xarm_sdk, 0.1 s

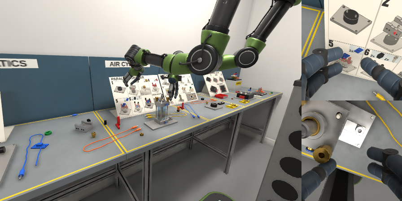R 438 129 173, 0 0 -100, 50 -87 0, 40, tips 0 -29 146, 12 28 147, -12 28 147. L 639 322 240, 65 11 -75, 17 -98 0, 23, tips 0 20 145, 12 -20 147, -12 -19 147. Base. Camera -152 687 388, 79 -54 -29, -55 -83 3
right.set_servo_cartesian([438.4, 129.2, 173.3, 179.9, 0.0, 29.8])
right.set_gripper_position(270)
right.move_thumb(0.0, -29.1, 145.7)
right.move_index(11.5, 27.9, 146.7)
right.move_middle(-11.5, 28.1, 147.0)
left.set_servo_cartesian([639.3, 322.0, 240.3, -180.0, -41.2, 10.0])
left.set_gripper_position(152)
left.move_thumb(0.0, 20.2, 145.0)
left.move_index(11.5, -19.6, 146.6)
left.move_middle(-11.5, -19.2, 146.8)
base.move(0.0, 0.0, 0.0)

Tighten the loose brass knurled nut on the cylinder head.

right.set_servo_cartesian([438.3, 143.4, 173.6, 179.8, -0.1, 29.8])
right.set_gripper_position(273)
right.move_thumb(0.0, -29.7, 146.1)
right.move_index(11.5, 27.7, 146.9)
right.move_middle(-11.5, 28.3, 147.0)
left.set_servo_cartesian([639.2, 322.4, 240.2, -179.9, -41.2, 10.0])
left.set_gripper_position(151)
left.move_thumb(0.0, 20.3, 145.0)
left.move_index(11.5, -19.4, 146.6)
left.move_middle(-11.5, -18.8, 146.3)
base.move(0.1, 0.1, 0.0)
